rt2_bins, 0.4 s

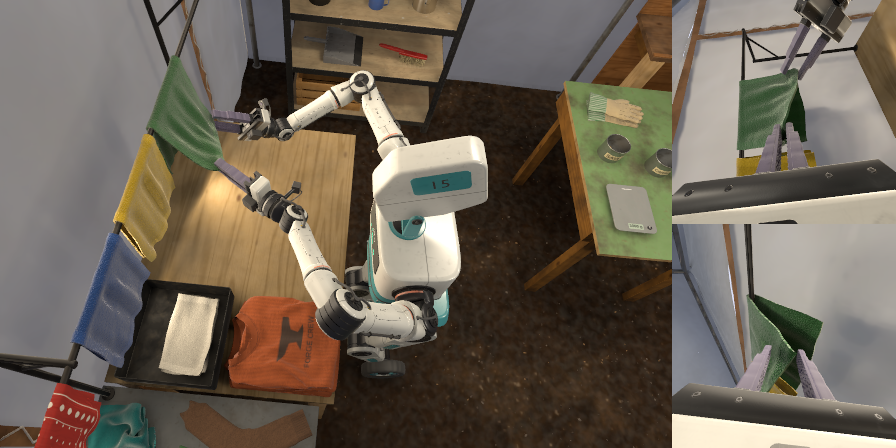R 623 -339 1243, 77 32 55, 59 -4 -81, 48. L 568 -145 1288, 77 -64 -3, -4 0 -100, 10. Base. Camera 327 543 2304, -6 -45 -89, -100 1 6

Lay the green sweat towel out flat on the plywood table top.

0 130 128 126 128 128 128 239 128 128 128 128 128 128 239 128 128 128
